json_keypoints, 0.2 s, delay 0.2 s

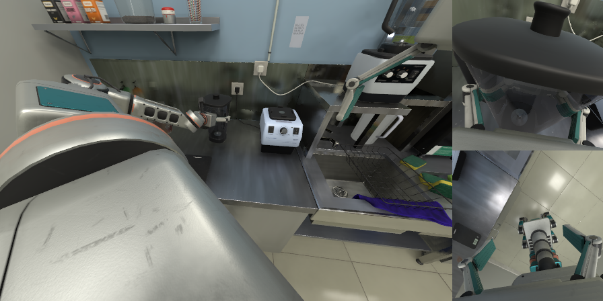R 416 53 1282, 0 0 -100, 0 -100 0, 144. L 553 727 999, 83 44 -35, 47 -89 0, 130. Camera 94 67 1419, 47 60 -65, 78 -62 0
{"right": {"points": [416.0, 52.5, 1402.2, 416.0, 134.5, 1282.3, 415.8, -29.4, 1282.1]}, "left": {"points": [453.5, 675.1, 1040.4, 588.0, 660.8, 998.5, 518.0, 794.0, 998.6]}}

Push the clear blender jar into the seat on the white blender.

{"right": {"points": [415.8, 52.1, 1402.1, 415.8, 134.2, 1282.2, 415.6, -29.7, 1282.0]}, "left": {"points": [493.5, 642.3, 1145.9, 626.6, 640.7, 1105.5, 553.7, 761.0, 1105.3]}}
